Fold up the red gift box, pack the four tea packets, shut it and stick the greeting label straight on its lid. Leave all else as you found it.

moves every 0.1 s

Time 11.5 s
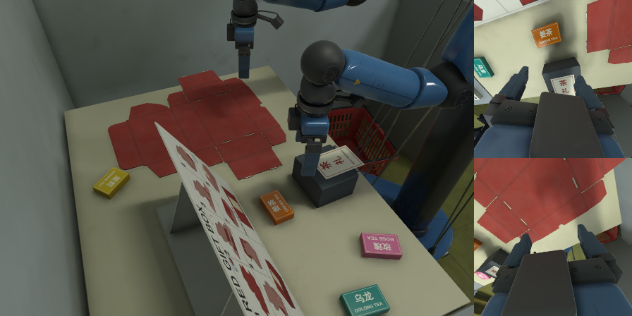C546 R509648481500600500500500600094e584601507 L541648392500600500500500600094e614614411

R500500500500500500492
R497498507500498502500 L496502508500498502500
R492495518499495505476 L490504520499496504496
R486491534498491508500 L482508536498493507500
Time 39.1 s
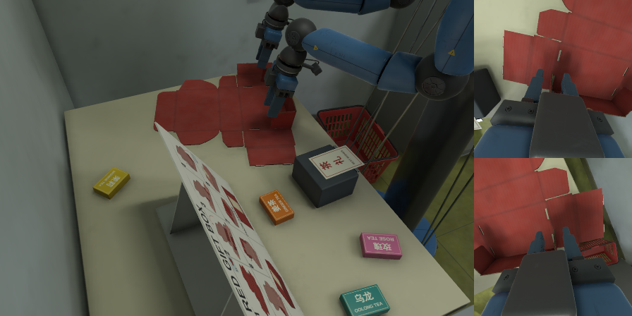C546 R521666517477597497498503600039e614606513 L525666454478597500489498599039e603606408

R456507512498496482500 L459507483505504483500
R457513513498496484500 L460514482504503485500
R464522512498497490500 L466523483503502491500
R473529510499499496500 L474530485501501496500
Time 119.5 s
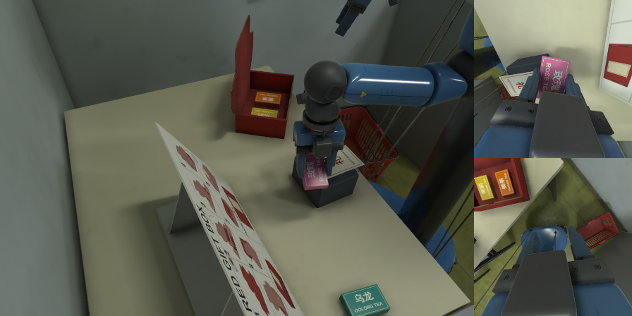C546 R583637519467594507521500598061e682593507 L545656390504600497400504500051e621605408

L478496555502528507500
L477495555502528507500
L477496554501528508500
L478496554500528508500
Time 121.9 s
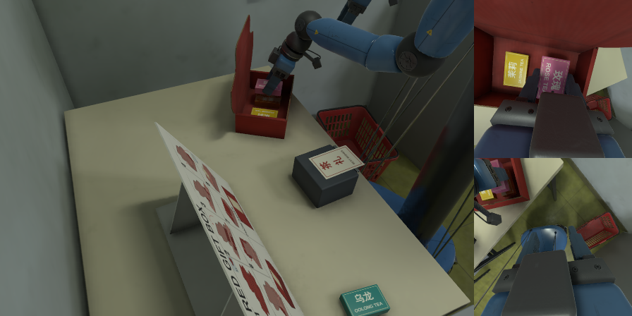C546 R583638519467594507521500598061e682593507 L528673490459591508521500598051e600603423

L500517500
L500509500501501500512
hold
L501501500500500500500
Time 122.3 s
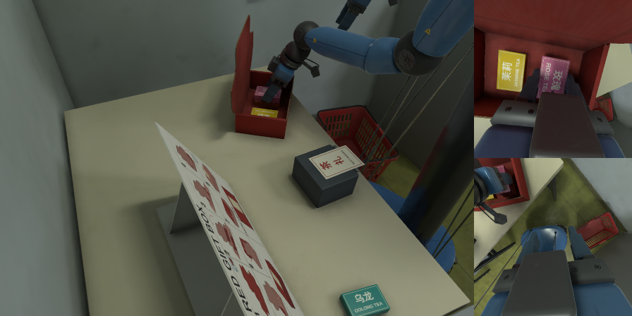C546 R583638519467594507521500598061e682593507 L528678490459591509521500598055e600603424

hold
hold
hold
L500490500
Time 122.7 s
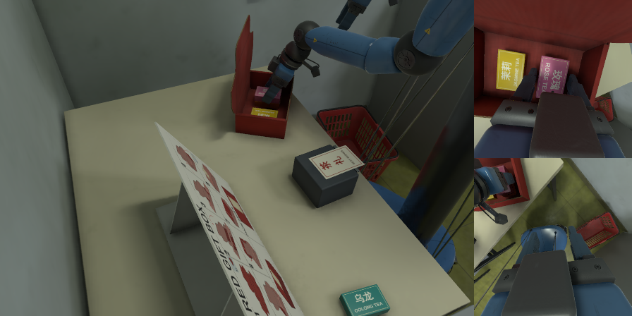C546 R583638519467594507521500598061e682593507 L528678490459591509521500598063e600603424

L500480499
L500472493
L500469485500499500500
L500477468500497499500
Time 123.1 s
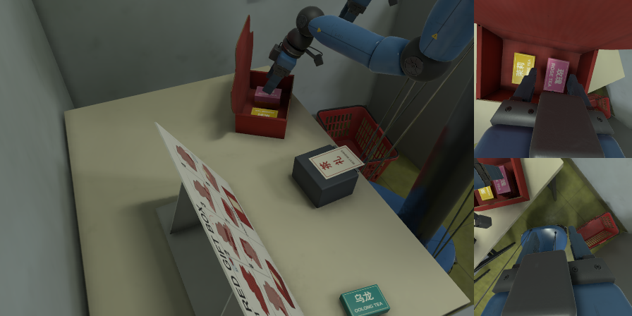C546 R583638519467594507521500598061e682593507 L528665486459591509520499598063e602604420

L500489452500496498503
L500496442500496498500
L500497439500496498504
L499497439499495499500
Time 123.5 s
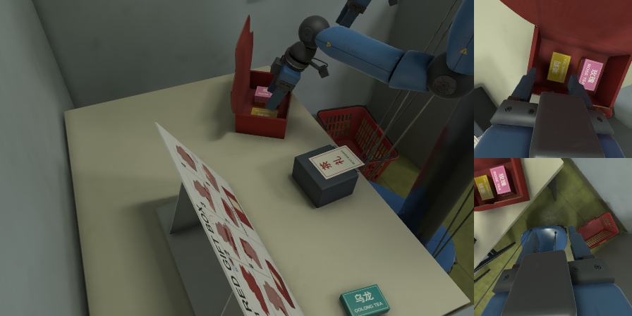C546 R583637519467594507521500598061e682593507 L528663460462592507514498599067e612606408

L499498439499495499500
L500498440499495498500
L500498440500495498503
L499498439500495498500
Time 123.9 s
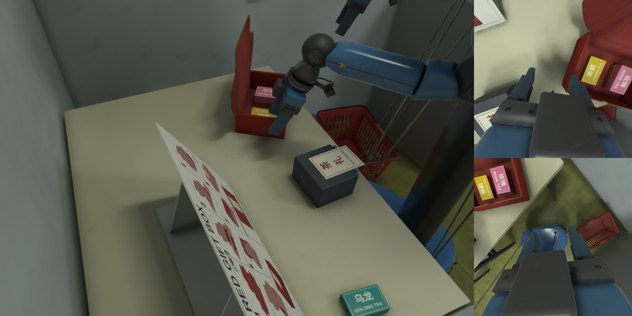C546 R583638519467594507521500598061e682593507 L528662433464593504507498600070e623605402

L499497438499495498500
L500497439499495498500
L500498439499495498503
L499498439499496498500
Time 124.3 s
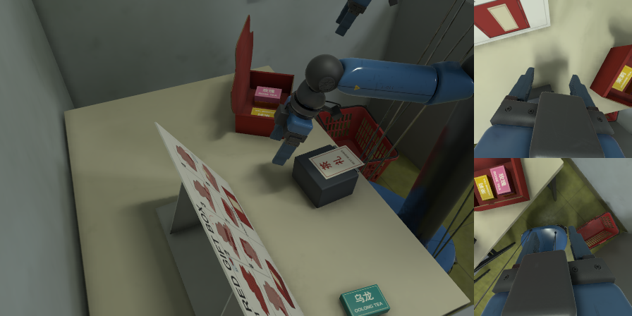C546 R583637519467594507521500598061e682593507 L528661406467594502500498600073e627605406

L499498439499496498500
L499498439499495498500
L500498439499495498503
L506499440499495498500
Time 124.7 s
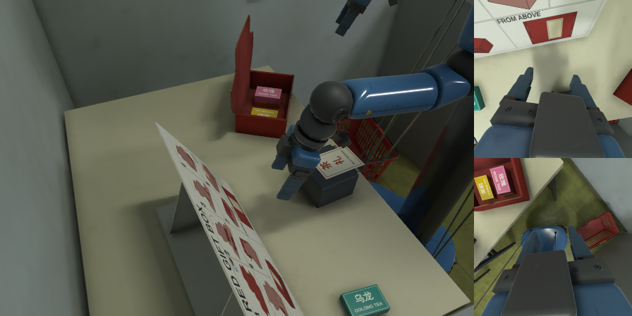C546 R583638519467594507521500598061e682593507 L528660380469595500493498600076e622605409

L514502444499495498500
L526505449499495498500
L536507454500495497500
L542509456499495497500
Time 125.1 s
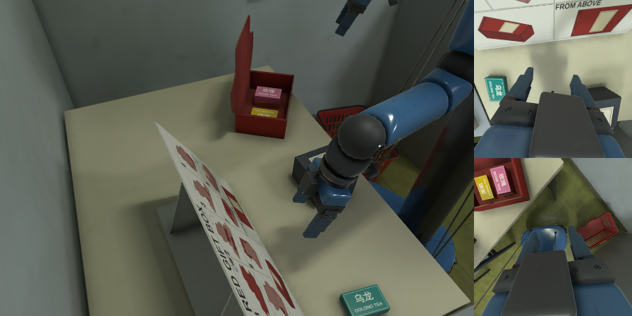C546 R583638519467594507521500598061e682593507 L538662361472596498487498599076e619605410

L543510456499495498504
L543510456499495498500
L543510456499495497505
L542510456500495497500
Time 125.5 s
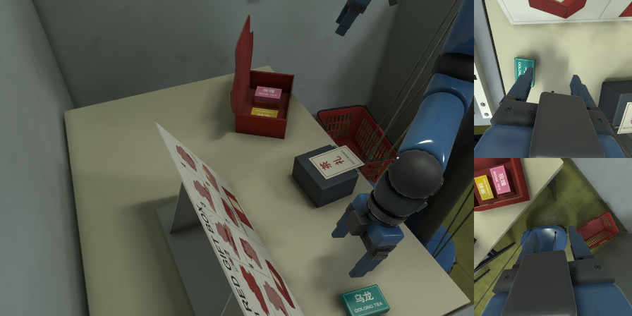C546 R583638519467594507521500598061e682593507 L560666339475597495479499598080e616606411

L540509458500496497506
L533507466500497497500
L524505476499497498500
L512503487
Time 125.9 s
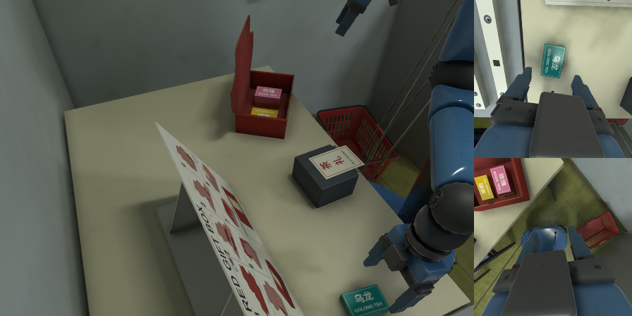C546 R583637519467594507521500598061e682593507 L572669327477597495475499597082e613606405

hold
L500500500500500499500
hold
L499501499
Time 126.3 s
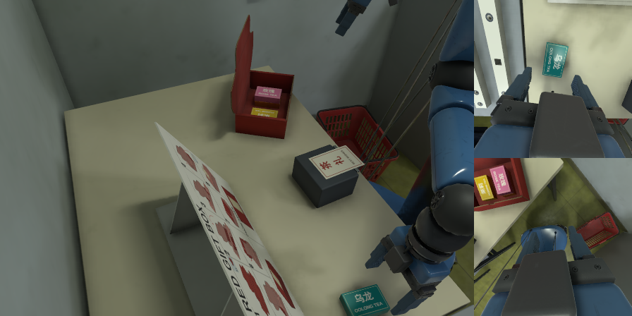C546 R583638519467594507521500598061e682593507 L572669326478597494474500597082e613606404

L494510498
L488521498500500500497
L487528498
L489530498
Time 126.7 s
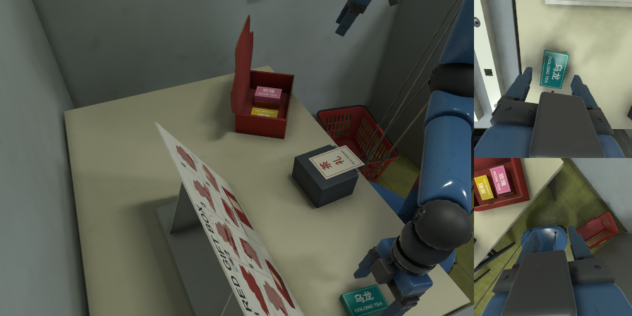C546 R583637519467594507521500598061e682593507 L568679325478597495474500597079e611606401

L493524499500499500497
L497515500
L499506500499500500497
L500501500
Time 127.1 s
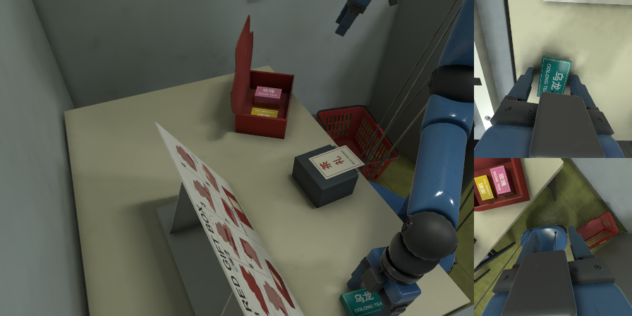C546 R583637519467594507521500598061e682593507 L566685325479597494474500597074e610605399

hold
L500499500500500500497
hold
L500500500500500500497
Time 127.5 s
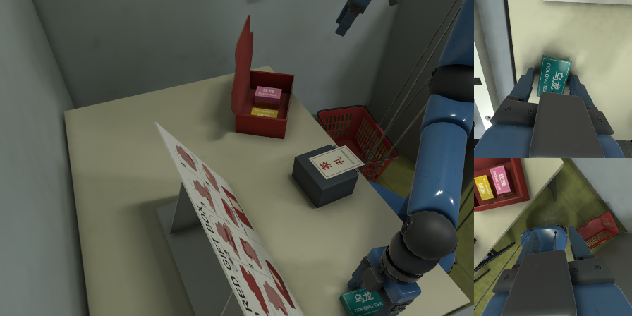C546 R583638519467594507521500598061e682593507 L566685325479597494474500597068e610605399

hold
L500500500500500500497
hold
L500499500500500500497
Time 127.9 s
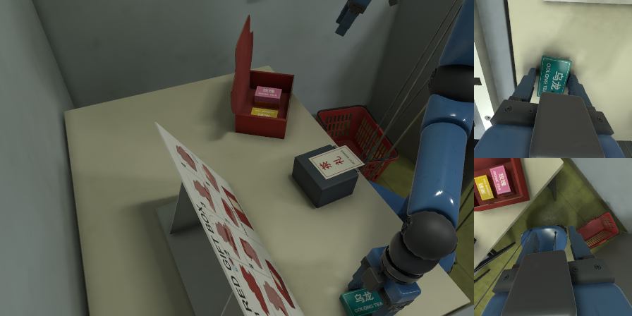C546 R583638519467594507521500598061e682593507 L566685325479597494474500597065e610605399

hold
L500500500500500500497
hold
L500500500500500500497
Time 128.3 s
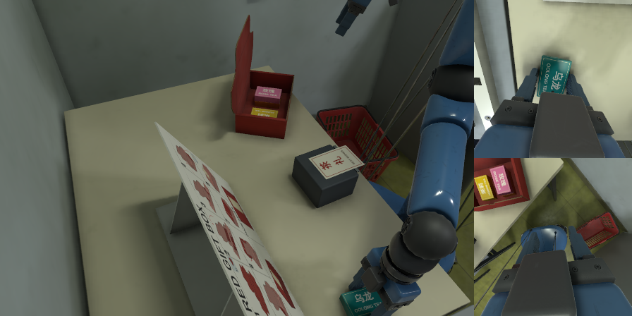C546 R583638519467594507521500598061e682593507 L566685325479597494474500597056e610605399

hold
L500500500500500500497
hold
L500500500500500500497
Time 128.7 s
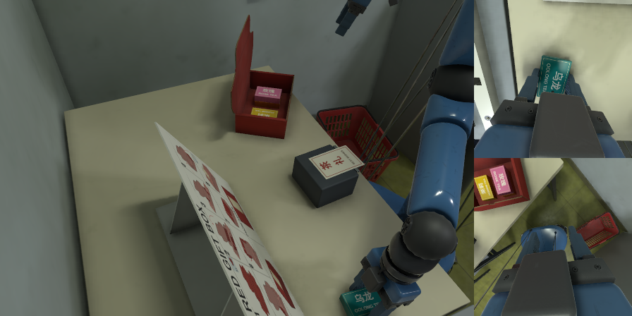C546 R583638519467594507521500598061e682593507 L566685325479597494474500597052e610605399

hold
L500499500500500500497
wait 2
L500500500
hold
L500498500
L500492500
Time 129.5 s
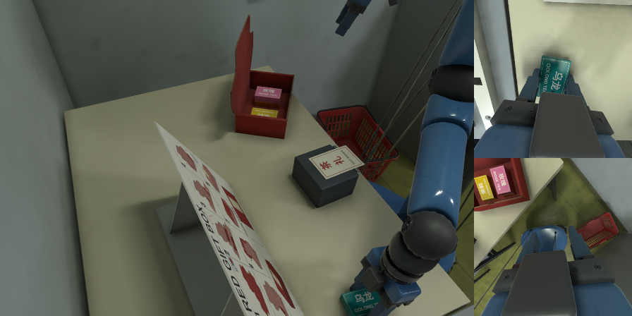C546 R583638519467594507521500598061e682593507 L566684325479597494474500597051e610605399

L499485502
L493477512500501500500
L486472524500503500500
L478473537500504500500
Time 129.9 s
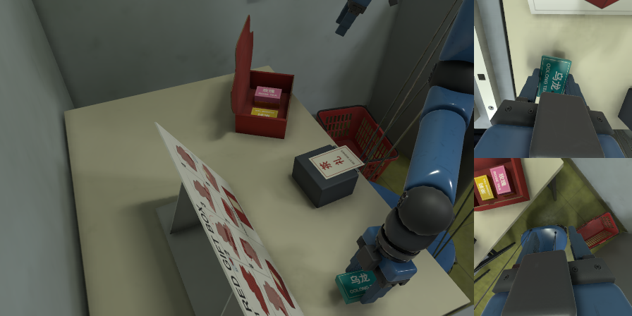C546 R583637519467594507521500598061e682593507 L562674332479597494477501597051e612606404

L473475546501505500500
L471476550501505500500
L471476550501505500500
L470476549501505500500
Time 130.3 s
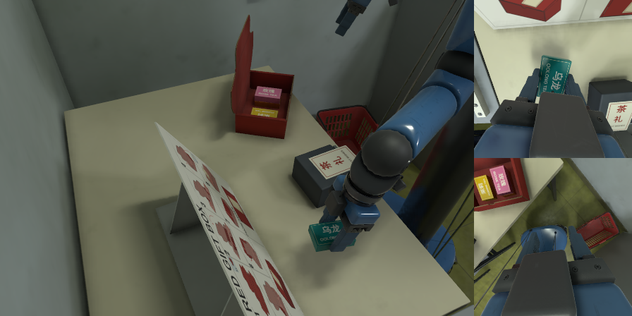C546 R583638519467594507521500598061e682593507 L549663354479598496484500599051e618605412

L470476549500506501500
L470476549500506501500
L470476549501505501500
L470476550501505500500
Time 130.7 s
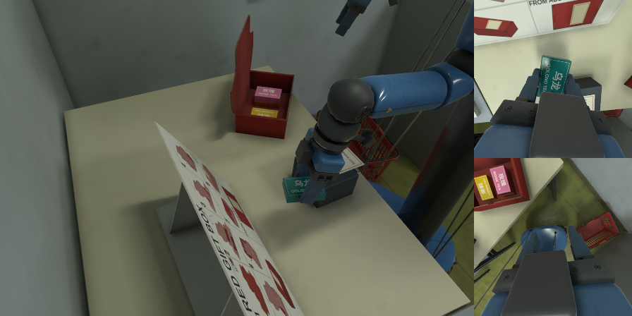C546 R583638519467594507521500598061e682593507 L537652375478598497492501600051e622605411

L470477550501505500500
L473481551501506500500
L478488553501506500500
L485500556501505501500
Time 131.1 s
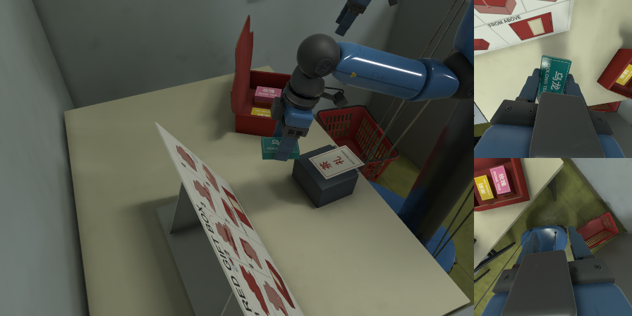C546 R583638519467594507521500598061e682593507 L526646398478598499500501600051e617606407

L493511558501505501500
L497516559501505500500
L498517560501506500500
L497517561501506500500
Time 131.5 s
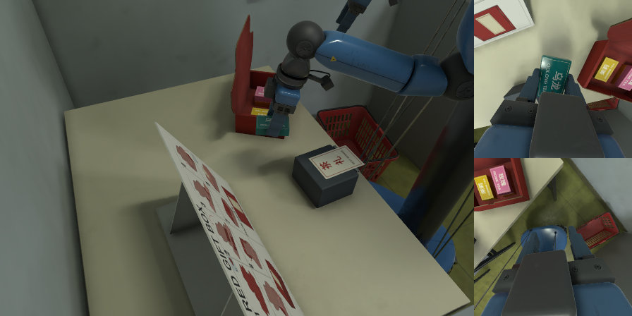C546 R583637519467594507521500598061e682593507 L525652424478598501508501600051e616606406

L497518561501505500500
L497518560501505500500
L498518561501506500500
L498518561501506500500
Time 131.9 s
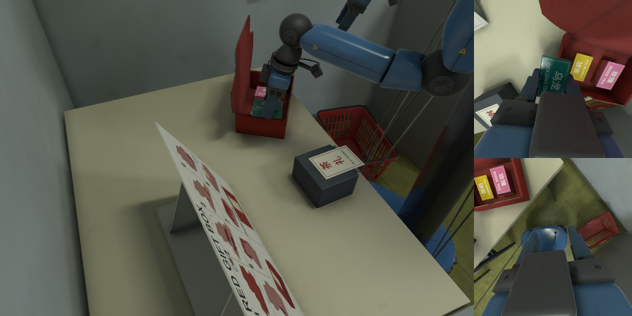C546 R583638519467594507521500598061e682593507 L524660451478598503516501599051e608606409

L498517558501505500500
L498513547501504500500
L498509533501503500500
L499505517
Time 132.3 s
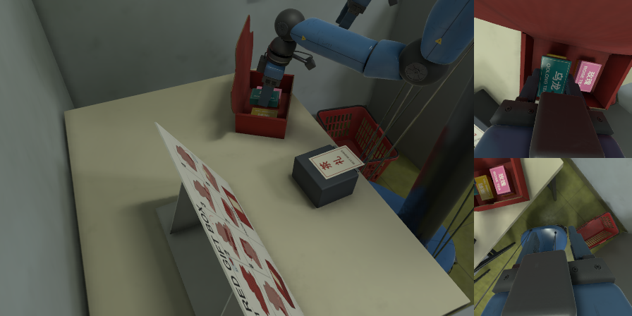C546 R583638519467594507521500598061e682593507 L524665469478598504521500598051e600604417

hold
hold
hold
L501510500
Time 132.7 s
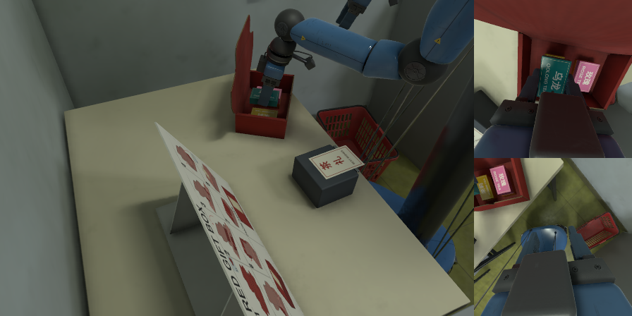C546 R583637519467594507521500598061e682593507 L524666469478597505521500598051e600604417

L502520500
L502526500
L502526500501499501500
L501519500
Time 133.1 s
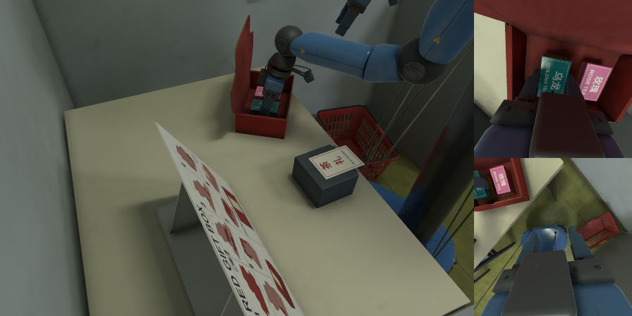C546 R583638519467594507521500598061e682593507 L525677469478597505520499598051e599604417

L501510499500500500512
L500503500
hold
hold
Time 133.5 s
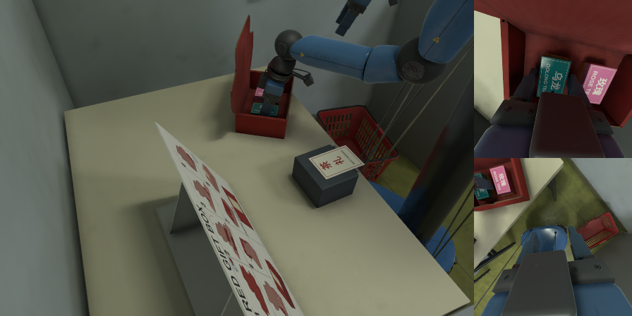C546 R583638519467594507521500598061e682593507 L525679469478597505520500598063e599604418

L500500500
hold
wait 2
R493505504496503497500 L500492500
R484511508491507494497 L500483499
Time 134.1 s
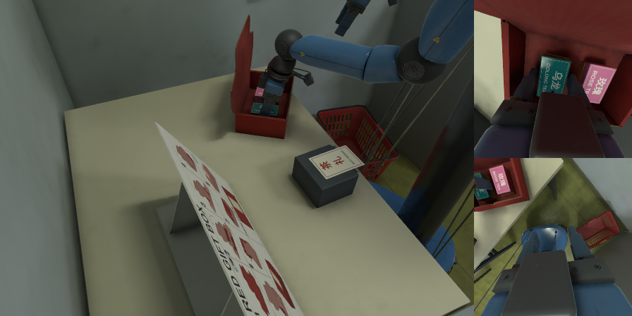C546 R583638519467594506522501598061e679595506 L525678469478597505520500598063e599604418

R473517513486511490500 L499474497500502500500
R464522516481515487500 L496468492502506501497
R459523519479517486500 L491469481505516503500
R459523520478517486500 L487475470508527505500
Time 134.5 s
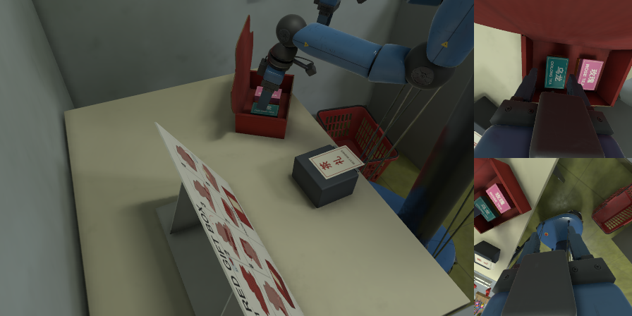C546 R568648527484597484545521587058e650605506 L523665465477597512532496595060e603605413

R461520518479516486500 L485479463509532507500
R462517516480515486500 L485481460510533508496
R459512513480515487497 L485482459510534508500
R455507510480516487500 L485482458510535508497
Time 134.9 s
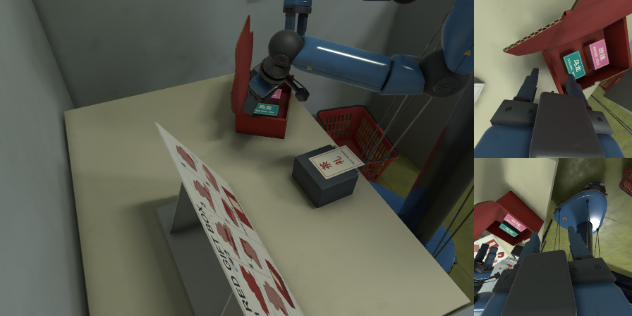C546 R550655534497589455569534564058e621604521 L516656448479590538574490566056e606605408

R455502508482515487500 L485483463510534507500
R458499505483514489500 L486486470509531507500
R462495502484513490496 L486487477508529507500
R467485494482514488500 L482486494509531507500
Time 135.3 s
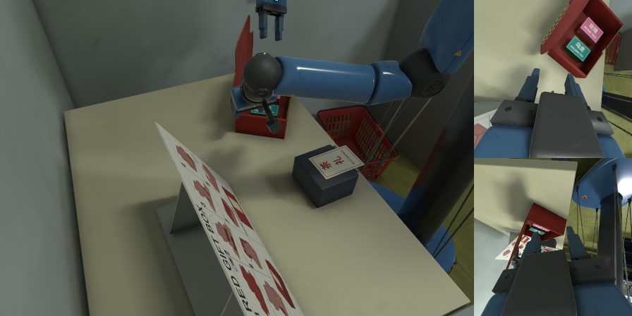C546 R531655536500574433586534537053e598594535 L510649434493582557597492523053e594604405

R471474484479517486500 L477486511509533507497
R478464473478518486500 L478489518507527506500
R484456466478517486500 L484492517505518504500
R487453463478517486500 L493496509503509502500
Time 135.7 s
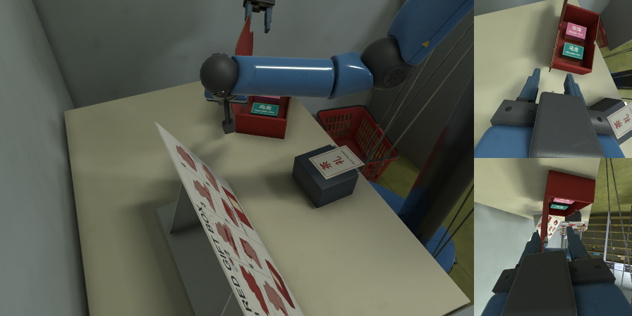C546 R520640526493549413598520504053e591589538 L501645440512575566598500483050e574597405

R489454464478516486497 L499498502501503501500
R493463471482513489500
R495475480488509493500
R497488490494505496500
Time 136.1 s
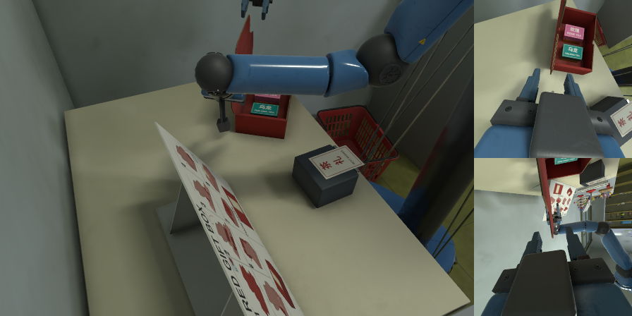C546 R516624514482528406598502481050e596594533 L501644440513574566598501480050e573596405

L499500501
R500500500499500500500
hold
R501500500
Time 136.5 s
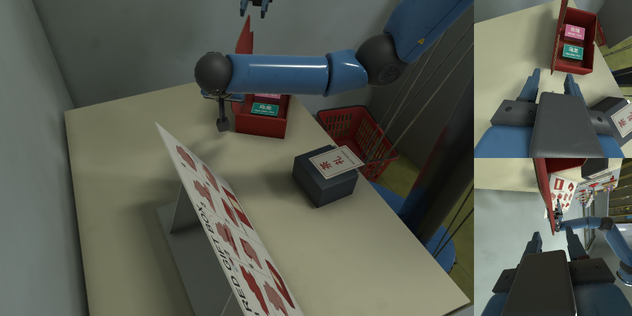C546 R515623513481526405598500480050e597594532 L500644440513574566598501480050e573596405

hold
hold
hold
hold
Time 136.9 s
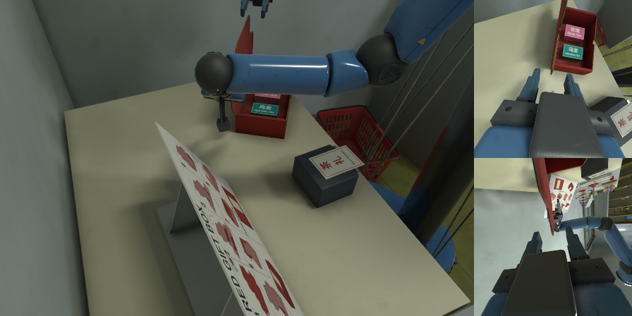C546 R515623513481526405598500480050e597594532 L500644440513574566598501480050e573596405

R498502493500500501496 L501506505500500500495
R497504485500501502492 L503512510
R497505479501501502500 L504517514500501500492
R497505477501500502500 L504518515
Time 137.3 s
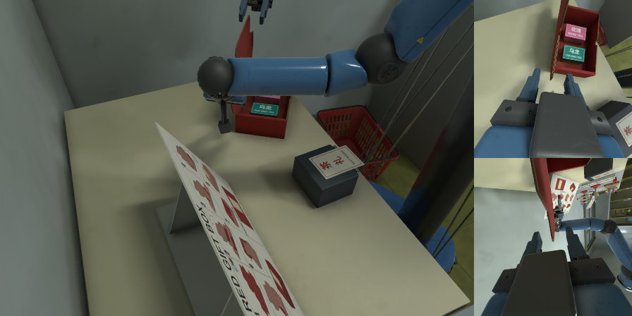C546 R514625506479526406598503479050e598595530 L502650445514574566598501479046e573596406

R497504481 L503514513
R498503488 L502510509499500500492
R499501494
R500500498500500500492 L500501501500500500492
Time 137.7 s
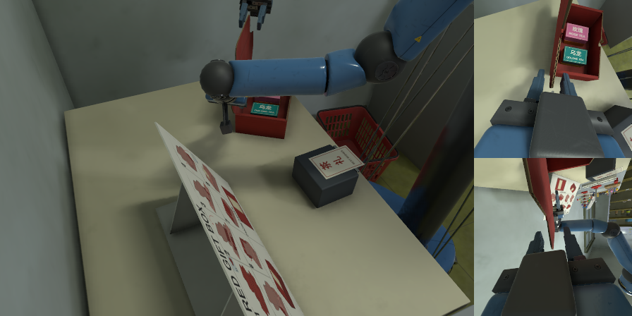C546 R513626501480526406598503480037e598596527 L502654448514575565598501479028e573596408

hold
R500500500500500500492 L500499500500500500492
hold
R500499500500500500492 L500500500500500500492
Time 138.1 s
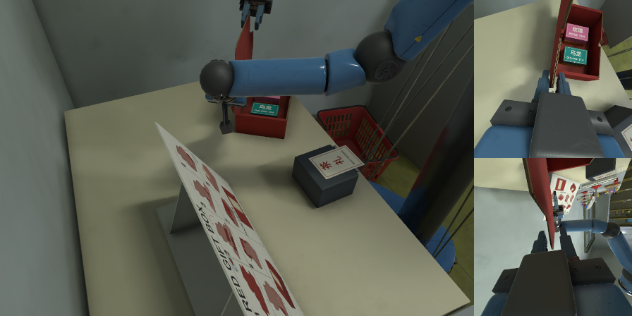C546 R513626501480526406598503480022e598596527 L502654448514574565598501479012e573596408

hold
R501500500500500500492 L501499500500500500496
hold
R500500500500500500495 L500499500500500500497
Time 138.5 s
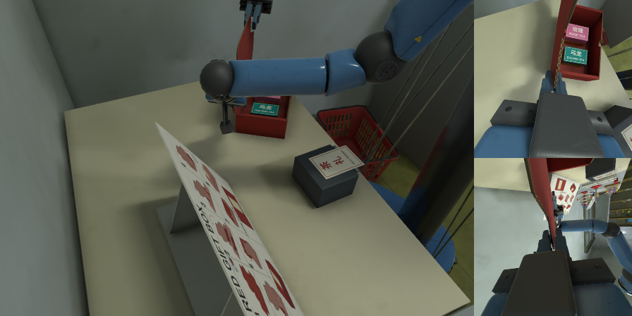C546 R513626501480526406598503480006e598596527 L502654448514574565598501479006e573596408

R500499500 L500500500
R501499500500500500497
hold
R500500500500500502500
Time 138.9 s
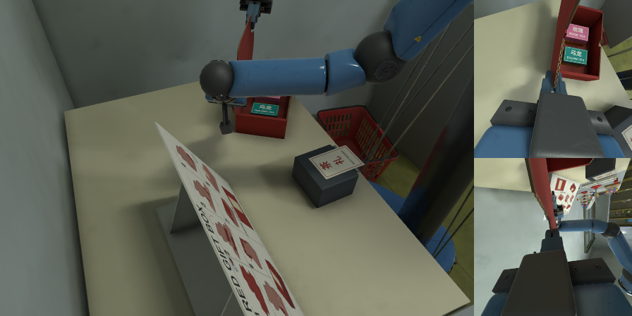C546 R513626501480526406598503480002e598596527 L502654448514574565598501479006e573596408

R502500500501500507500
R504501500503500514500
R507502499504500524500
R509503498506501532500
